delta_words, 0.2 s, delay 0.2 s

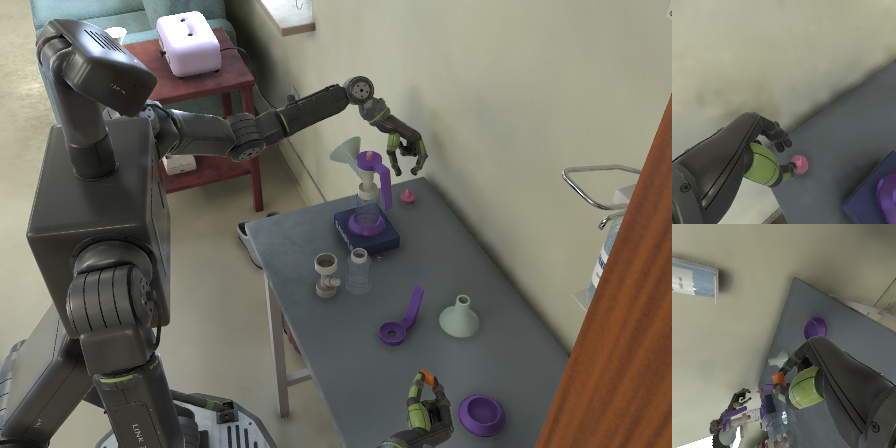R 152 948 650, 3 -15 99, 82 57 7, 5, tips 15 33 124, 16 60 125, 7 45 63, -10 43 56, -22 42 51. L 171 1013 1297, 7 90 -42, -100 4 -9, 22, tips 15 -28 125, 24 -65 125, 6 -65 125, -10 -40 66, -22 -39 60. Base. Camera 1095, 0 68 74, 100 0 0

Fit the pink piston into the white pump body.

R left 5 down 7 away 9 tipaway 21 cw 5 tipleft 4 close 5t502516495i502484494m500499500r500499500l501500500 L right 7 down 21 near 4 tipaway 4 cw 4 tipleft 2 open 1t500499499i500500500m500500500r500500500l500500500 B500500500
